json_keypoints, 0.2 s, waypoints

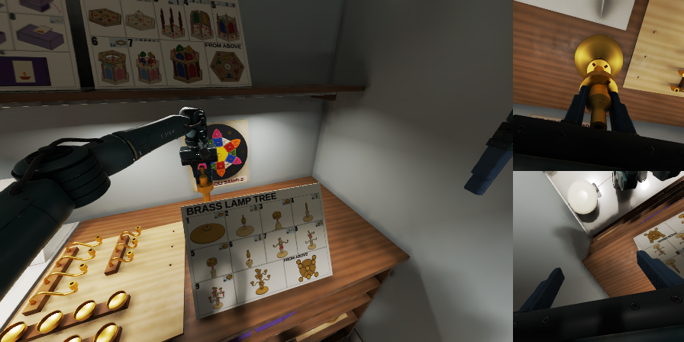R 349 -400 416, -1 0 -100, 0 100 0, 110. L 629 195 247, 1 0 -100, -29 96 0, 31. Base. Head 1 29. Camera 120 2 567, 87 1 -49, 2 -100 0
{"right": {"points": [350.9, -400.0, 536.3, 349.2, -465.2, 416.5, 349.2, -335.2, 416.2]}, "left": {"points": [627.5, 195.4, 367.3, 621.1, 219.8, 247.2, 636.0, 171.0, 247.4]}, "base": [0.0, 0.0, 0.000], "head": [0.017, 0.509]}

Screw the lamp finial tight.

{"right": {"points": [350.8, -400.2, 536.6, 349.0, -465.4, 416.7, 349.0, -335.4, 416.4]}, "left": {"points": [627.6, 195.9, 367.3, 629.7, 205.9, 247.3, 627.5, 185.0, 247.3]}, "base": [-0.1, 0.1, 0.000]}
